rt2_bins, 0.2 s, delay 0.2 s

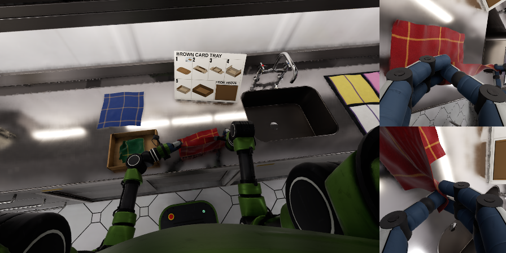R 456 -255 124, 62 -7 -78, 76 -20 62, 0, tips 0 -5 146, 12 4 147, -12 3 148. L 444 -8 121, 45 -64 -62, 5 -68 73, 0, tips 0 5 146, 12 0 146, -12 -5 148. Base. Camera 97 -10 928, 48 -7 -88, -15 -99 0

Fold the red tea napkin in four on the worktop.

0 141 130 120 131 135 128 255 128 128 128 128 128 128 128 128 128 136 129 120 133 133 129 255 128 128 128 128 128 128 128 128 128 128 128 128
